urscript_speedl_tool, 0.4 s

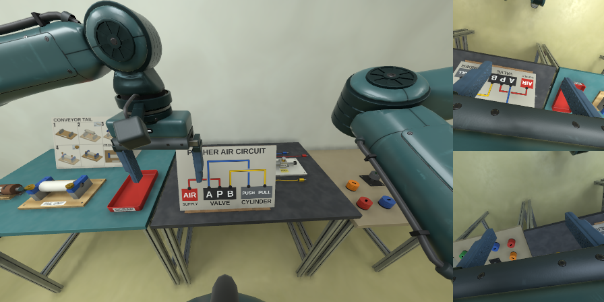R 509 237 161, 0 100 0, -100 0 -1, 110. L -113 202 216, 0 100 0, -100 0 -1, 110. Base. Head 0 34. Camera 595, 0 56 83, 100 0 0

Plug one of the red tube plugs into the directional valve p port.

speedl(in_tool([0.000, 0.000, 0.000, 0.00, 0.00, 0.00]), a=5) # right
rq_move(0) # right
speedl(in_tool([0.000, 0.000, 0.000, 0.00, 0.00, 0.00]), a=5) # left
rq_move(0) # left
set_base([0.109, -0.002, -0.410])
set_head([0.00, 0.00])
